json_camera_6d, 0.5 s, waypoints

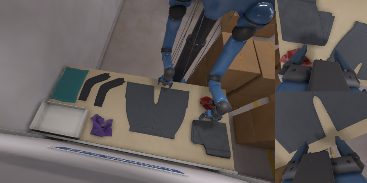R 242 -55 1196, 0 42 91, -89 -41 19, 94. L 529 217 996, -2 54 84, -99 -14 6, 94. Base. Camera 1186, 0 -42 -91
{"right": {"position": [0.242, -0.055, 1.196], "rotation": [-0.455, 0.809, -0.372, -0.891, -0.415, 0.188], "gripper": 0.094}, "left": {"position": [0.529, 0.217, 0.996], "rotation": [-0.154, 0.832, -0.533, -0.988, -0.143, 0.062], "gripper": 0.094}, "base": [0.000, 0.000, 0.000]}

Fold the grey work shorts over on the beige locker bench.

{"right": {"position": [0.243, -0.055, 1.196], "rotation": [-0.455, 0.809, -0.372, -0.891, -0.415, 0.188], "gripper": 0.094}, "left": {"position": [0.529, 0.217, 0.996], "rotation": [-0.154, 0.832, -0.533, -0.988, -0.143, 0.062], "gripper": 0.094}, "base": [0.001, 0.000, 0.000]}
